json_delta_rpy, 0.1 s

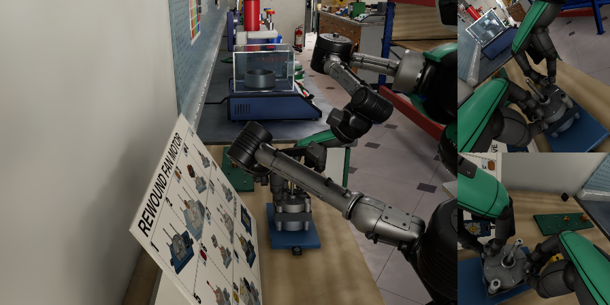R 433 -27 952, 16 15 -98, 73 -69 1, 2, tips 15 38 124, 24 54 125, 6 57 124, -10 42 56, -22 42 51. L 495 32 951, -14 -16 -98, 21 96 -19, 3, tips 16 -38 123, 24 -55 125, 6 -56 125, -10 -42 57, -22 -42 51. Base. Camera 573 762 1363, 3 -92 -39, -100 -2 -3

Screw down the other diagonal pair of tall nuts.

{"right": {"grip": 0.00, "thumb": {"thumb_x": 0.0, "thumb_y": -1.9, "thumb_z": 0.8}, "middle": {"middle_x": 0.3, "middle_y": 1.2, "middle_z": 0.9}}, "left": {"grip": 0.00, "thumb": {"thumb_x": -0.4, "thumb_y": 1.7, "thumb_z": 0.7}, "ring": {"ring_x": -0.9, "ring_y": -1.1, "ring_z": -1.0}}}
